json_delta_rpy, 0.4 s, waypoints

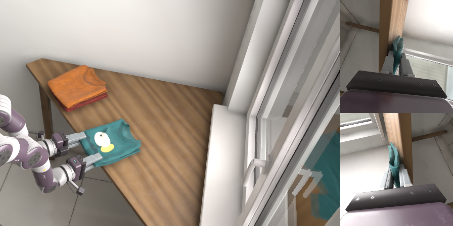R 591 -59 24, 98 10 -18, -18 -1 -98, 20. L 585 59 27, 99 -2 -17, 17 1 99, 20. Base. Camera 69 -991 1604, 44 48 -76, 82 -56 12

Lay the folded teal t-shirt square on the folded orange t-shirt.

{"right": {"position": {"x": 1.7, "y": 0.1, "z": 1.4}, "rotation": {"roll": 0.0, "pitch": 0.1, "yaw": 0.0}, "grip": 0.06}, "left": {"position": {"x": 1.8, "y": 0.6, "z": 1.5}, "rotation": {"roll": 0.0, "pitch": 0.1, "yaw": 0.0}, "grip": 0.05}, "base": {"forward": -0.2, "left": 0.0, "turn_left": 0.0}}
